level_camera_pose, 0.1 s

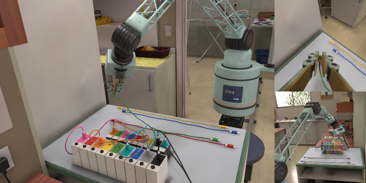R -147 415 1052, -28 81 51, 96 23 17, 10. Base. Camera 597, -3 38 93, 100 7 0
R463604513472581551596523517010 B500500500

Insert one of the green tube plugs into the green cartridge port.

R465602506477589539597523505000
